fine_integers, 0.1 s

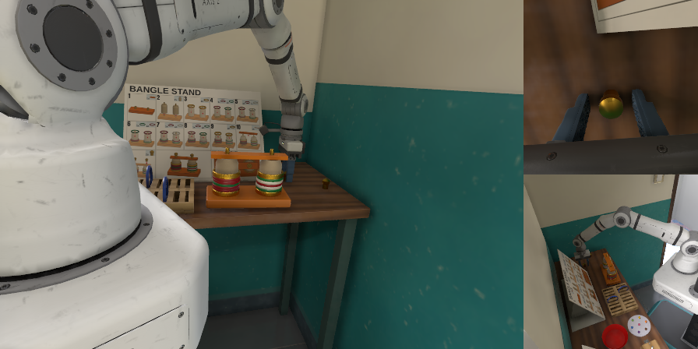R 689 294 17, 0 0 -100, 52 85 0, 46. Base. Camera 44 -290 302, 64 70 -32, 75 -66 7
68881,29368,1705,-8545,-30227,57,4589,0,0,0

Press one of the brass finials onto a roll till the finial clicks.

68884,29378,1709,-8547,-30234,46,1189,2,0,1
